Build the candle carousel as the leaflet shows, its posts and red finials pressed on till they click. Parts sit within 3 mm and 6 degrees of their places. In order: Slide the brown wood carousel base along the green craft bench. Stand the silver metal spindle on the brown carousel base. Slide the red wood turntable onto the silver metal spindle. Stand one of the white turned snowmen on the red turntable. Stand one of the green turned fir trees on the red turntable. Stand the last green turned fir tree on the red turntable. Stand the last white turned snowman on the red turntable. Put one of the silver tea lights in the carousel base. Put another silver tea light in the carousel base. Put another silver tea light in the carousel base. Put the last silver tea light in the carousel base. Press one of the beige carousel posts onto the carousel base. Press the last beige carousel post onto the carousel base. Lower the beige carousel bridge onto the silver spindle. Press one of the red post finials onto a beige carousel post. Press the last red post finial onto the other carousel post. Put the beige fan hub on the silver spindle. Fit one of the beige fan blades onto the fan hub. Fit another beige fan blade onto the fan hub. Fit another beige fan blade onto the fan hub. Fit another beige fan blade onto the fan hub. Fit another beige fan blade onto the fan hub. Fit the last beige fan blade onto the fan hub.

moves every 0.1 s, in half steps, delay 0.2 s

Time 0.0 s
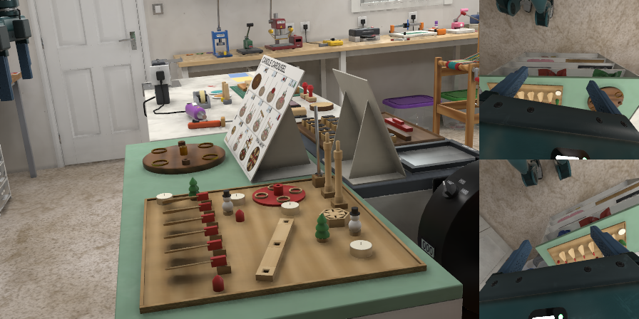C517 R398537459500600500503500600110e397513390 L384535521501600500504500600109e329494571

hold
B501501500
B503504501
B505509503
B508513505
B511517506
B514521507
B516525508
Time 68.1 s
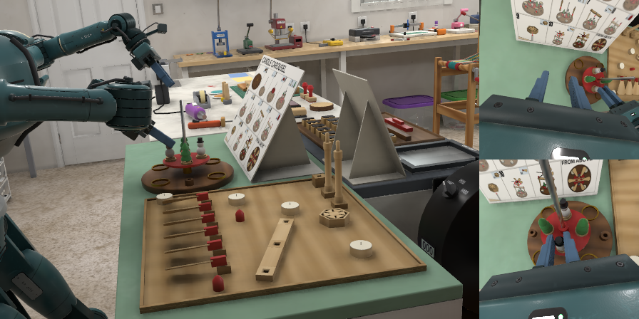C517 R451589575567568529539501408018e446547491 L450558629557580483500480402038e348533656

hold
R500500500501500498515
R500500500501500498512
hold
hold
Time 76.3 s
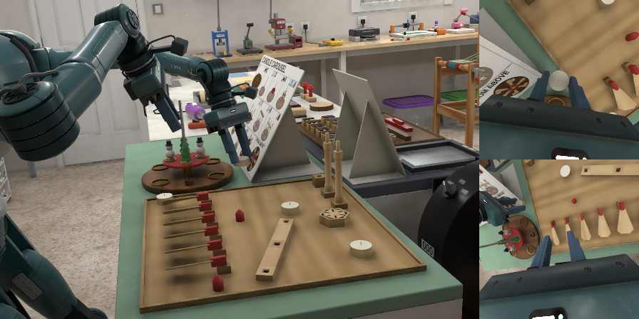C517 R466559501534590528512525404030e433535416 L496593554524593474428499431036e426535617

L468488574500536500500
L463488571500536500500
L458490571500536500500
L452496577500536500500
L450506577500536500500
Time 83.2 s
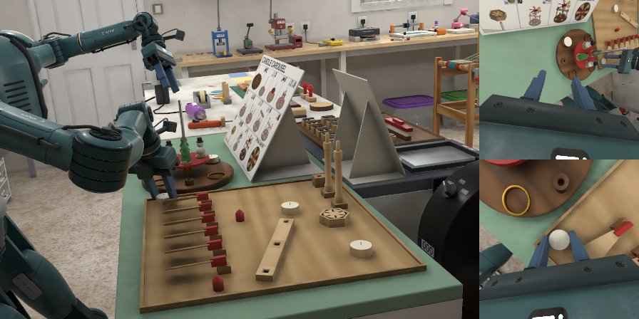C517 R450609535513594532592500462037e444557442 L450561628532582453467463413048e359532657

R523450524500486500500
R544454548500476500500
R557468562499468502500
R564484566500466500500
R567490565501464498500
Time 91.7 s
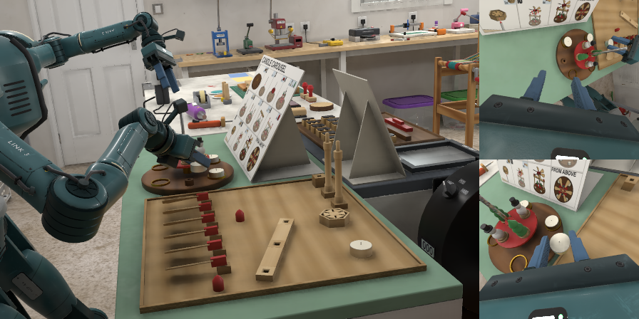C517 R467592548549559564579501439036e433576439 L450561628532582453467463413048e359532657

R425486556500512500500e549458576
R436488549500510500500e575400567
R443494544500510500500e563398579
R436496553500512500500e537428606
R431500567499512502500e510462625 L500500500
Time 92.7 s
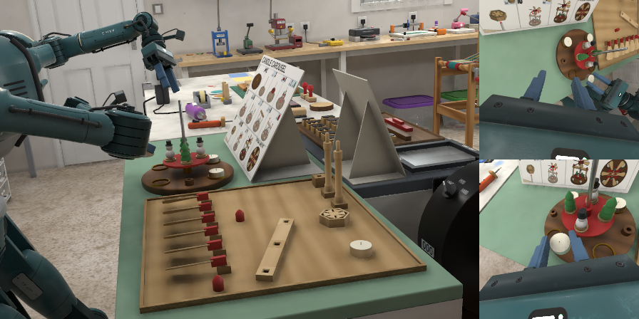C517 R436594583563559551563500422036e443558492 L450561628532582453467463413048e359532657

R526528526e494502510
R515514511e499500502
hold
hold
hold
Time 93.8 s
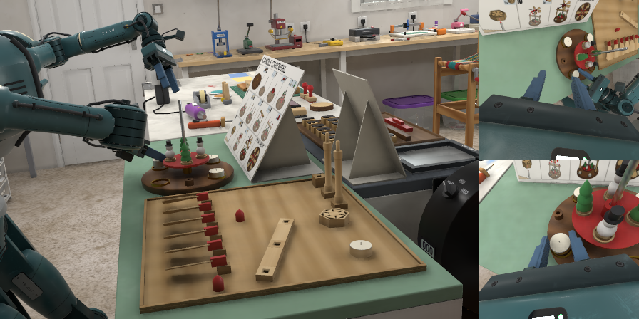C517 R441603590564559550561501421036e441557497 L450561628532582453467463413048e359532657

hold
hold
hold
R500502500500500500514
R500502500500500500512
hold
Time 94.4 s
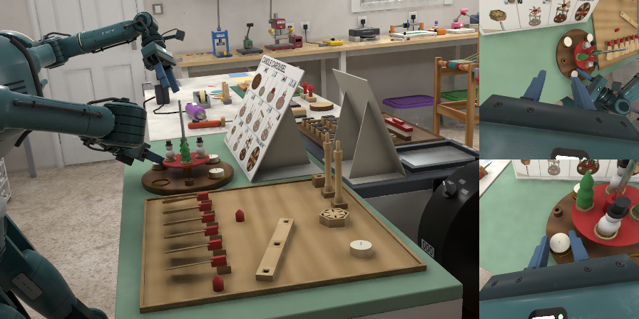C517 R441604590564558550561501421039e441557497 L450561628532582453467463413048e359532657

hold
hold
hold
R484486488
R470472472500500500510
R472460448e517480473
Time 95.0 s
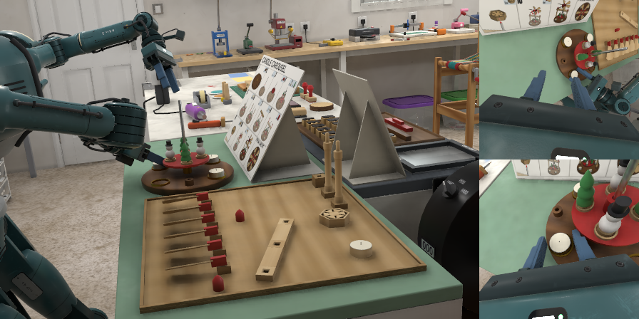C517 R440604589564559550561501421048e441556497 L450561628532582453467463413048e359532657

R484456427499502502500e529452461
R511464410498506503500e533448441
R540480403498508503500e532464415
R560492405497508505500e526474400
R569498410497510505500e520478394
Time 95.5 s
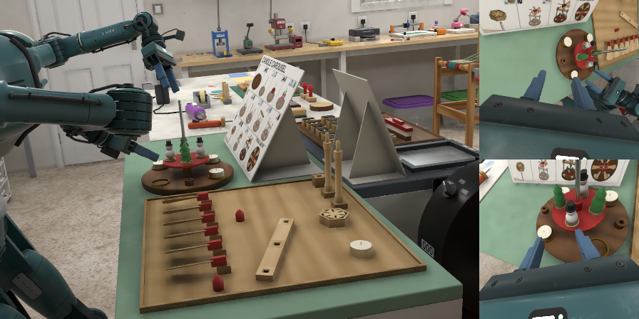C517 R441594567564560547558502419058e448547483 L450561628532582453467463413048e359532657

R572500412497510505500e510478396
R574500413497510505500e502480394
R574502413497510505500e494478400
R574502413499512506500e488476404
R574502413499512506500e481476407
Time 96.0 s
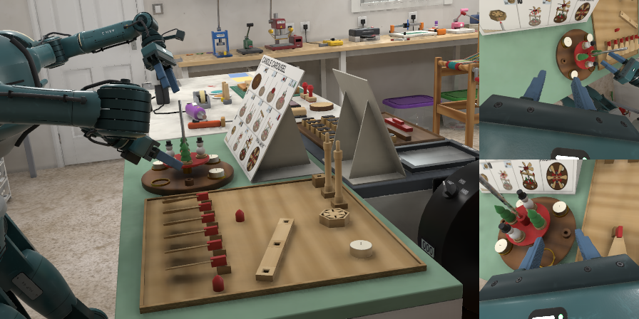C517 R459594545565564541552502414058e450541455 L450561628532582453467463413048e359532657

R574502413497512505500
R574502413497512505500
R574502413497512505500
R574502413497512505500
R573502415497514505500
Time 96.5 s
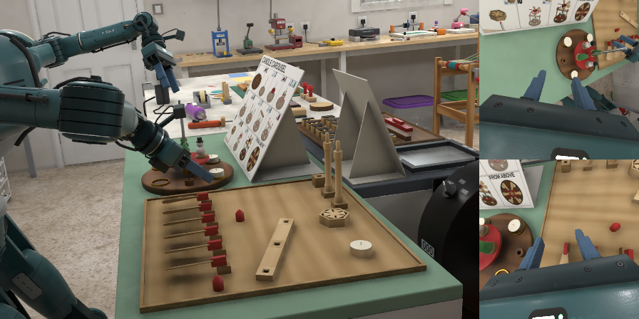C517 R481595520565569531541503409058e443537431 L450561628532582453467463413048e359531657

R573502415498514503500
R572502412498512503500
R572502412498512503500e477486467
R574500413496512503500e482484474
R573500415496512503500e487492479
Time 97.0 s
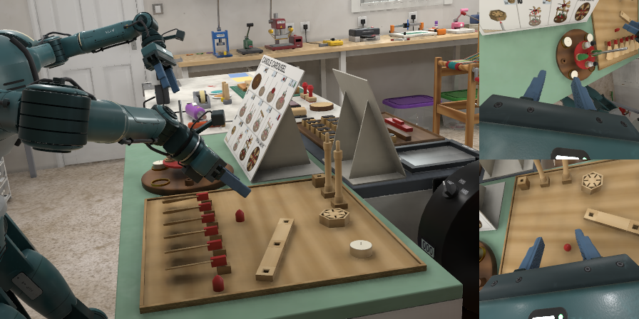C517 R499596499565572523530503405058e436534419 L450561628532582453467463413048e359532657

R572502412498512503500e489494482
R572502412499512502500e491492491 Le500498500
R574500413497510501500
R573500415497510501500
R572502417499510502500
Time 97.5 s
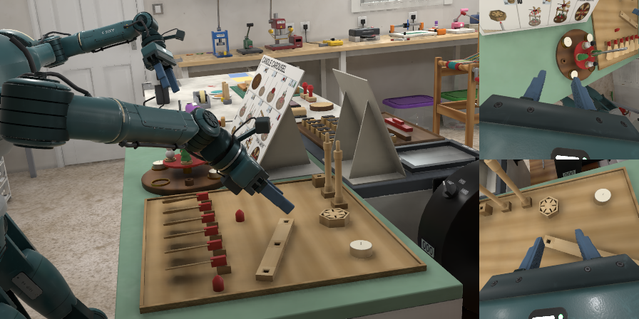C517 R519596475566574515520501402058e433532415 L450561628532582453467463413048e359531657

R574510422499508502500
R572514433497506501500
R557520456498504499500
R539520480
R519514495
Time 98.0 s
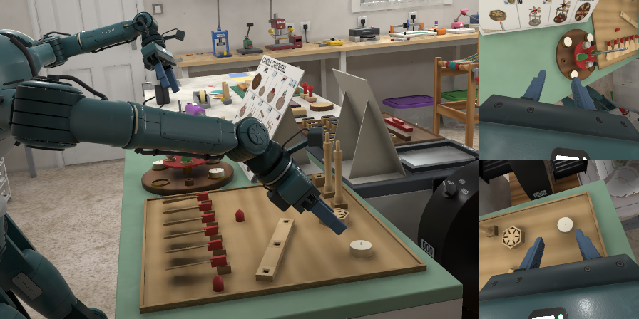C517 R538599457566575509514500401058e437535420 L450561628532582453467463413048e359531657

hold
hold
hold
R511514501
R521526503
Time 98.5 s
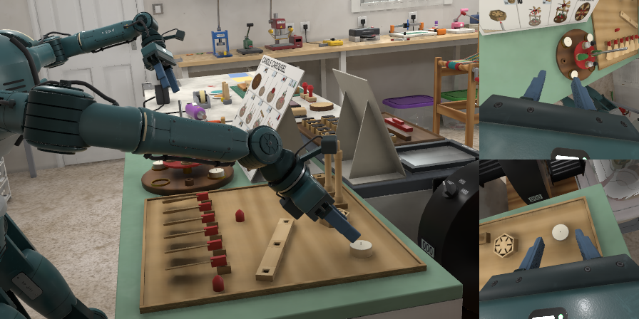C517 R540601456566574509514500401058e438536422 L450561628532582453467463413048e359531657

R523528504
R521524503
R520520502
R517520503
hold
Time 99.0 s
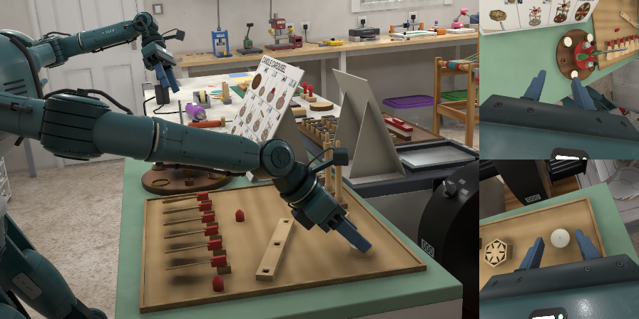C517 R546607457566574509514500401058e442541429 L450561628532582453467463413048e359531657

R503504499
hold
R500500500500500500468
hold
hold
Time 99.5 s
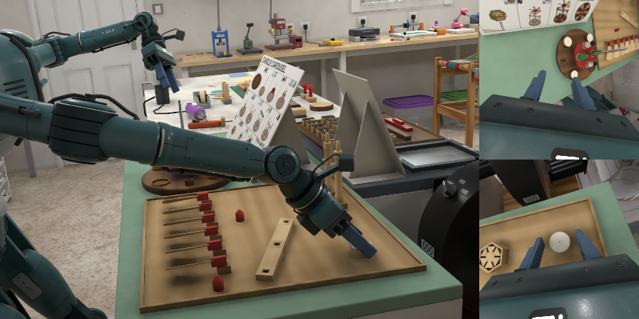C517 R547609457566574509514500401054e442543431 L450561628532582453467463413048e359531657

hold
hold
hold
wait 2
R498480503
R491460511
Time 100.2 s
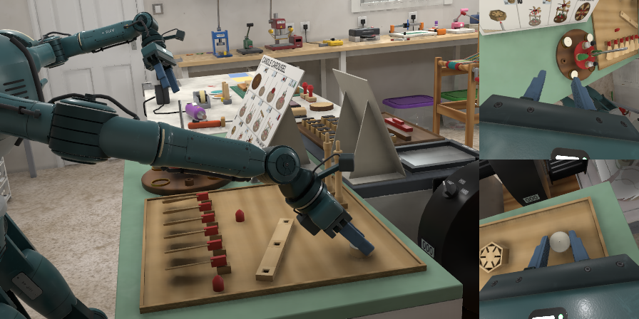C517 R547609457566574509514500401036e442543431 L450561628532582453467463413048e359531657

R468456532e493458475
R444466556e487454470
R428480572
R422490578
R422498578
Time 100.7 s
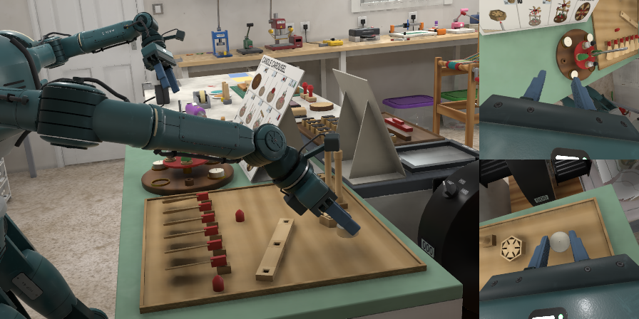C517 R539600465566574509514500401036e439533425 L450561628532582453467463413048e359532657

R424498579
R423498580
R423498580e508492514
R424498579
R422496578
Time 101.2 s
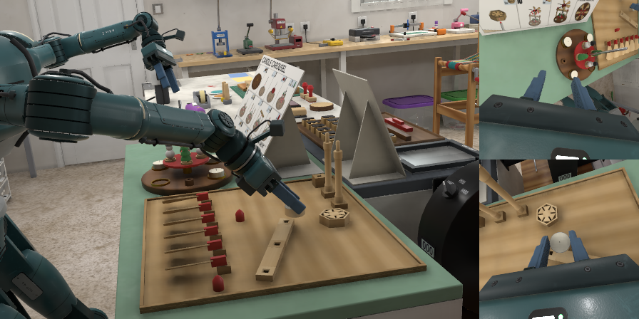C517 R515599488566574509514500401037e439532424 L450561628532582453467463413048e359532657

R422498578
R424498579
R424498579e524500550
R424498579e527498559
R424496579e526502565
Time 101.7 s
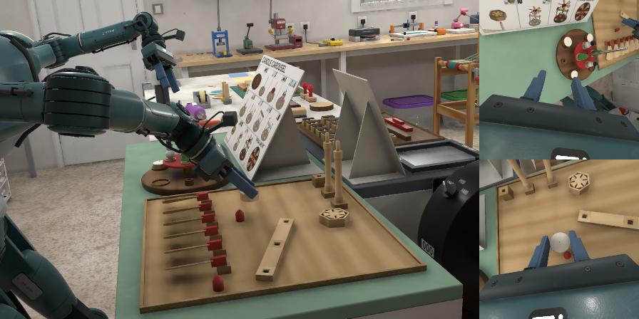C517 R496598507566574509514500401037e444533434 L450561628532582453467463413048e359532657

R422498578499500502500e523508573
R423498576e520510578
R423498576e517512585
R424498579e513514587
R424496579e507510593
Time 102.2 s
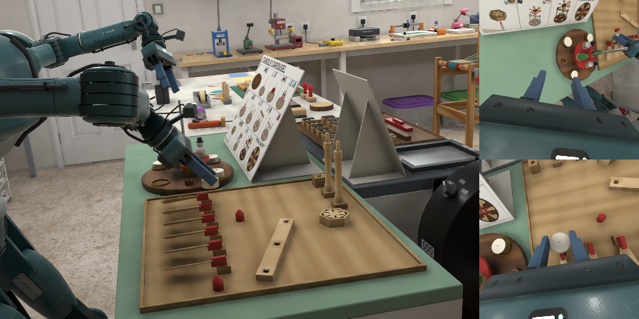C517 R475597528566575509514500401037e450535454 L450561628532582453467463413048e359532657

R424498579
R425498577
R427506574
R432514568
R453524547
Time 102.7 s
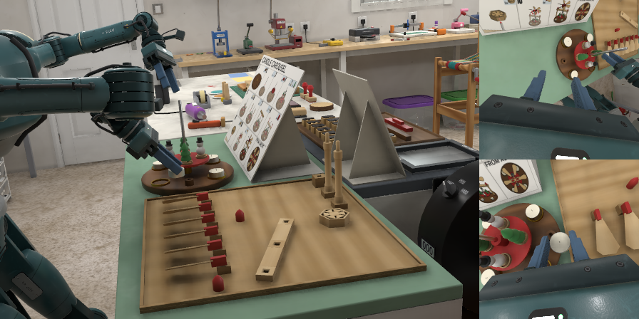C517 R455596549566575509514500401037e450539480 L450561628532582453467463413048e359532657

R475528525
R493520508
R499508502
hold
hold
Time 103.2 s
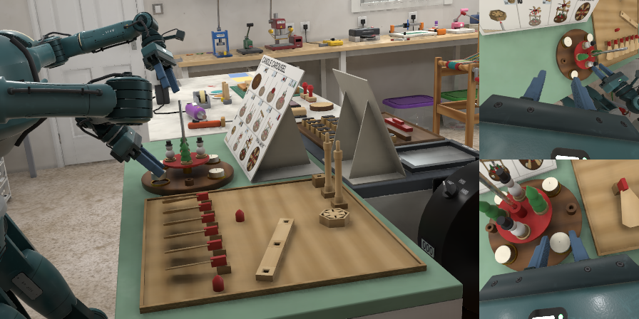C517 R446601558566575509514500401037e447544489 L450561628532582453467463413048e359532657

R500504500500498500500
R500508500
R500510500
R500510500
R500512500
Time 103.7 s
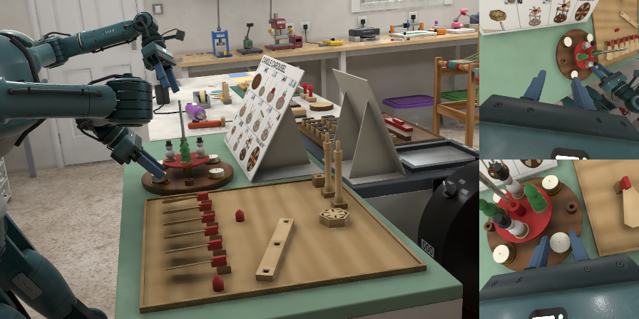C517 R446603558566575510515500401037e447544489 L450561628532582453467463413048e359532657

R500512500
R500508500
hold
hold
R500504500500500500514
R500504500500500500512
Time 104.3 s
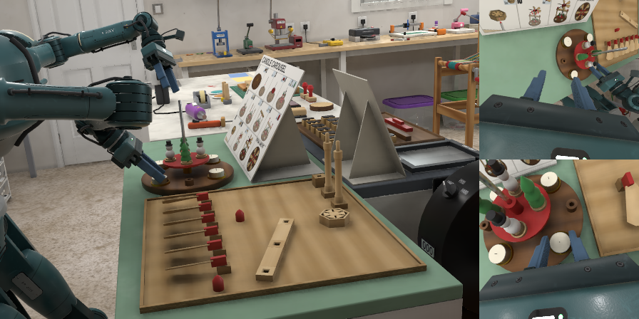C517 R446605558566574510514500401037e447545489 L450561628532582453467463413048e359532657

hold
hold
hold
hold
R485482498e502484505
R478464494500498500490e503466506
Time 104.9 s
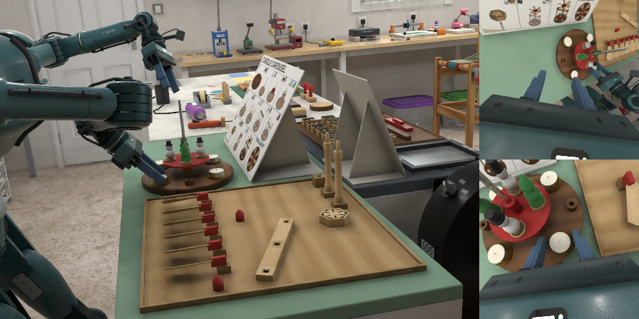C517 R446605558566574510514500401049e447546489 L450561628532582453467463413048e359532657

R504452481489486499500e510446487
R540452465475474495500
R569466454464462491500
R582482452456452489500
R582490456451448489500
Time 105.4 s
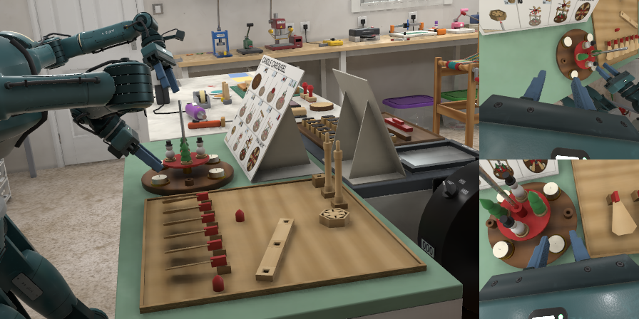C517 R449595553567574510528488405039e450532483 L450561628532582453467463413048e359532657

R578492459451448489500
R574492461450448488500
R570492461450448488500e493450471
R566492464450450488500e491450475
R565494466450450488500e490456481
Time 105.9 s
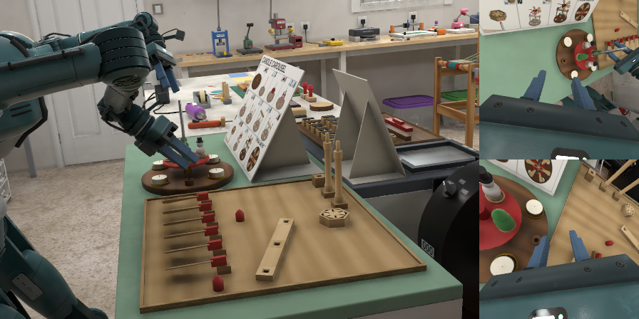C517 R470593541570571510562446443039e450518470 L450561628532582453467463413048e359532657

R565494466447450489500
R564492467447450489500
R563494466447452489500e493476480
R563494465447452489500e500500468
R563494465447452489500e504518456
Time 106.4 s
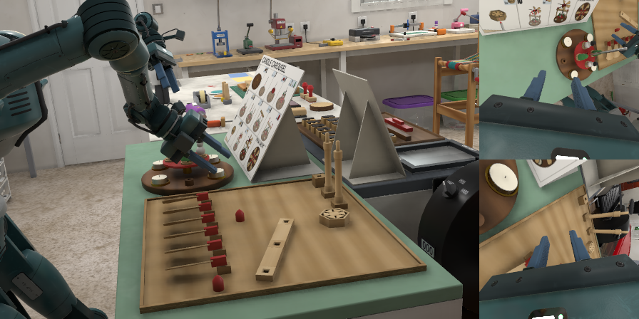C517 R488591532573567510567426507039e447508465 L450561628532582453467463413048e359532657

R563494465445452488500e505526455
R565492466445454488500e504528456
R566492464445454488500e501518466
R570494461445454488500e500512472
R573494460443454487500e500518472
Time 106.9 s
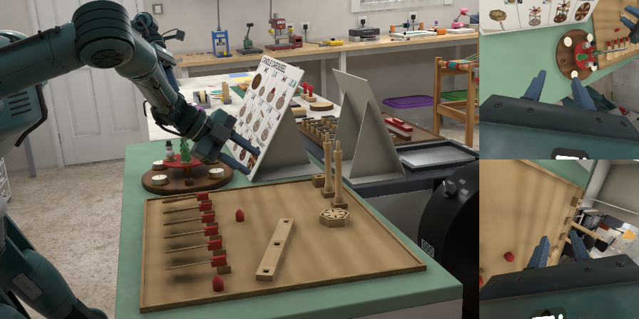C517 R506589522576564510543439567039e448513455 L450561628532582453467463413048e359532657

R576492458443454487500e501526470
R582494456442456488500e501526478
R584498460447458489500e504524493
R583504466453464490500e506526506
R567510478470478492500e508532511
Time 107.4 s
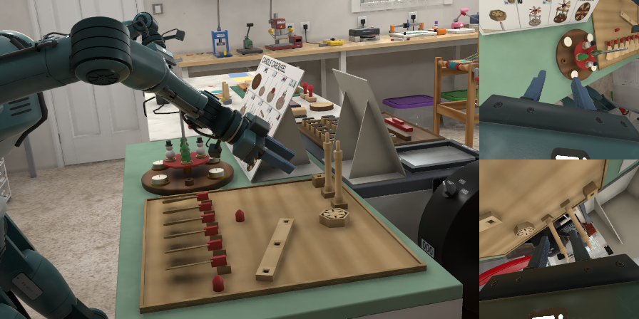C517 R527588511579561510502482598039e448519449 L450561628532582453467463413048e359532657

R543514492488490498500e507536508
R520510497
hold
R499498502
hold
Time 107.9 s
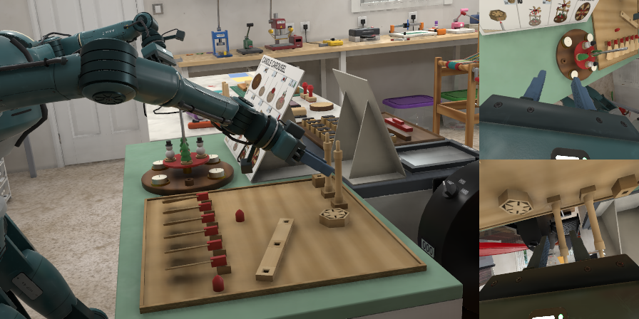C517 R540590507580560511487500599039e450525451 L450561628532582453467463413048e359532657

R502502501
R513510505
R525518509
R527522508
R525520505
R522516501
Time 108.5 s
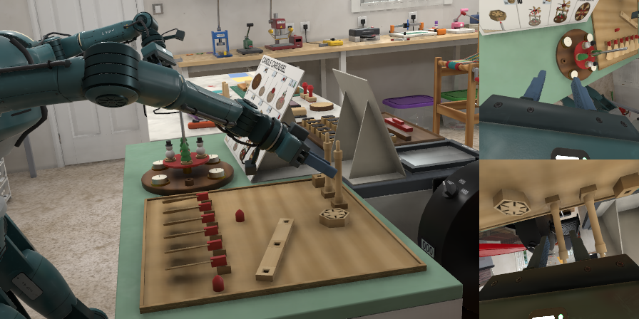C517 R543593508580559511487500599039e451529455 L450561628532582453467463413048e359532657

R519514504499498497500
R512508502
R504504500500500500500
hold
R500498500500500500462
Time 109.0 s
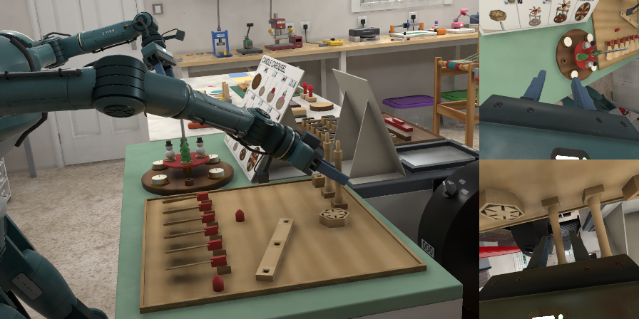C517 R548596509580559511486500599039e451532459 L450561628532582453467463413048e359532657

hold
hold
hold
hold
hold
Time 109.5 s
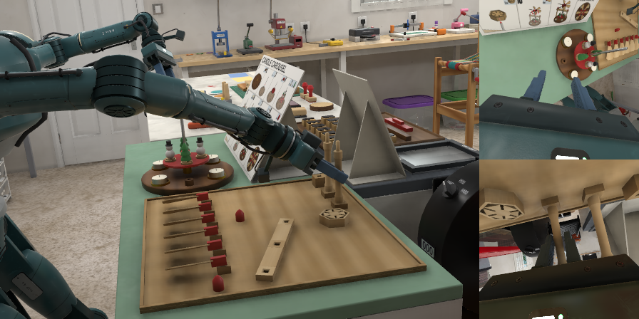C517 R548596509580559511486500599014e451532459 L450561628532582453467463413048e359532657

hold
hold
R500484500
R496466503
R473456503
R443458503500498500500
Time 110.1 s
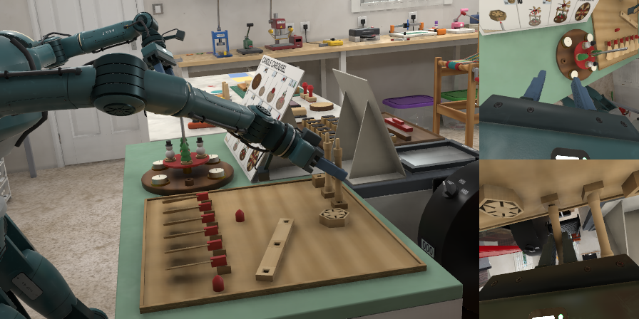C517 R548593509580559511486500599013e451530458 L450561628532582453467463413048e359532657

R421460506500494500500
R407462514500490500500
R399468521500488500500
R398474527501486503500
R397478532501484503500e484472471
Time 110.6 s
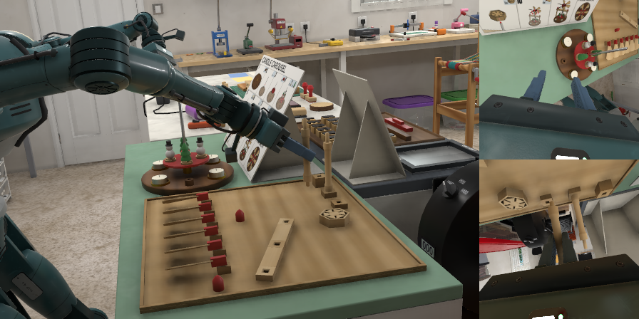C517 R526582512579558516480500598013e447519444 L450561628532582452467463413048e359532657

R396480534500484500500e486470481
R395484535500484500500e488478484
R396484538500482500500
R399484542500482500500
R399484544499482502500
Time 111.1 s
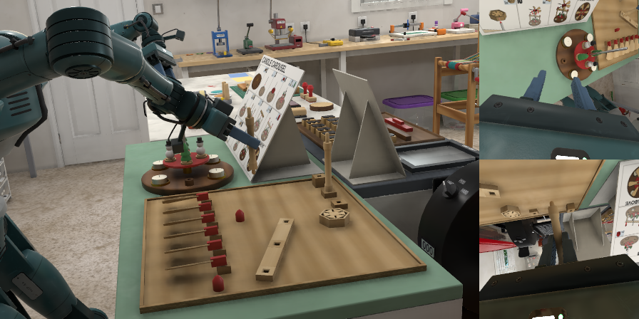C517 R499577521576559528465500594013e443512438 L450561628532582453467463413048e359532657

R403482551499480502500
R408480558500480500500
R413480568500480500500e508478551
R420480577500482500500e510476563
R430480584500482500500e509478569
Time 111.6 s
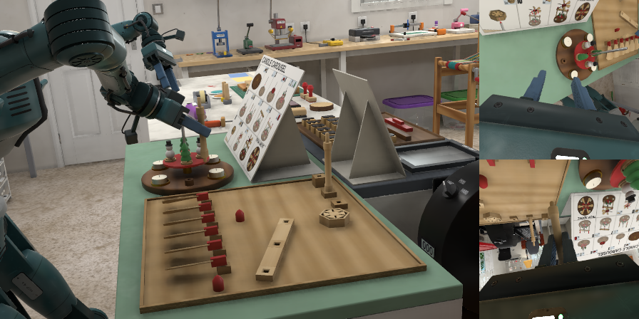C517 R473571535570559541449500586013e444508445 L450561628532582453467463413048e359532657

R437480591500480500500
R446478596500480500500
R453480600502482501500
R458486603502482501500
R465494604500482500500
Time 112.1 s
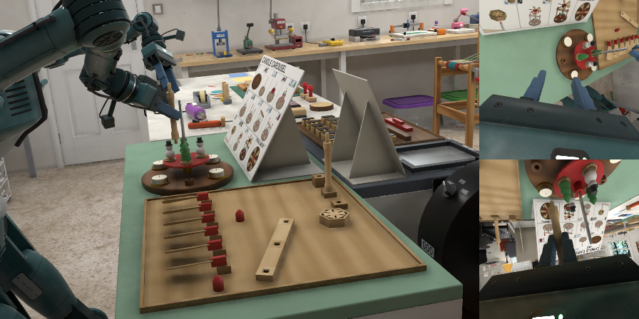C517 R457566560562559552435500576013e446503466 L450561628532582453467463413048e359532657

R476510604500484500500
R486526602502484501500
R500546594502484501500
R512562585501486498500
R524570571501488498500
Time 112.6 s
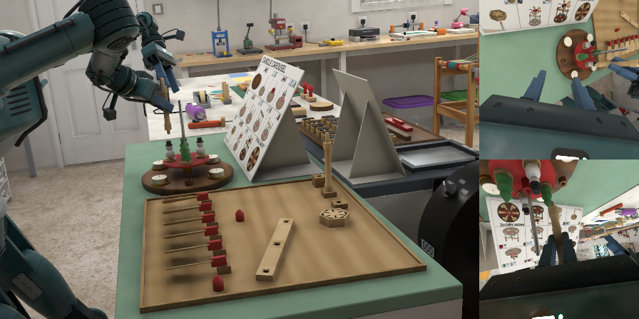C517 R451571588553559561425500566013e445510488 L450561628532582453467463413048e359532657

R529572555500490500500
R527560538500494500500
R520540522
R510520510
R503508502
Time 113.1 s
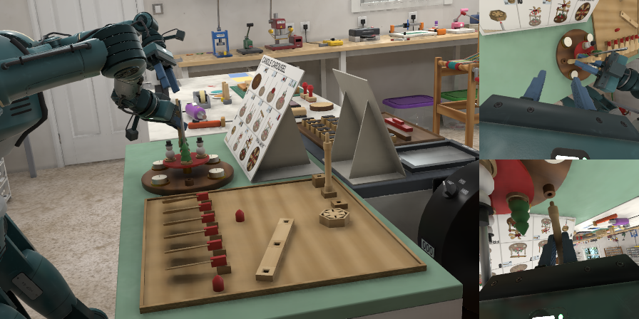C517 R457586602549559565420500560013e444523498 L450561628532582453467463413048e359532657

hold
hold
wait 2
R501502498
R501506498499502502500
R501510498
